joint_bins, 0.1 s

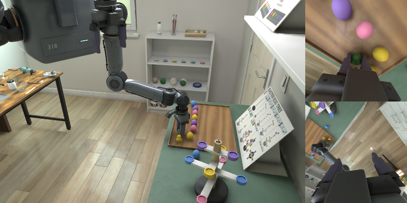R joints 149 3 -108 112 -50 49 -153, 316 55 601, 0 0 -100, 0 -100 0, 94. L joints -4 -6 40 87 9 -80 18, 298 468 28, 0 0 -100, 92 -39 0, 32. Torso joints 766. Base. Camera 1025 -349 816, -67 56 -48, 65 76 -1

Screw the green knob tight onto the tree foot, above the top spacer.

128 128 128 128 128 128 128 255 126 129 124 136 131 121 131 47 128 128 128 128
